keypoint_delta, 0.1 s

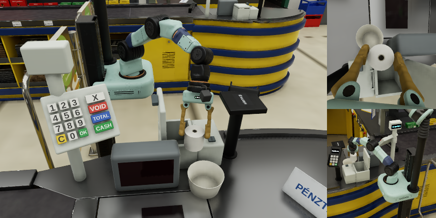R 93 473 589, -8 89 -45, -98 0 18, 59. Camera 651, 0 55 83, 100 0 0

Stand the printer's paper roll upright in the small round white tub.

R498508485515499512521499486
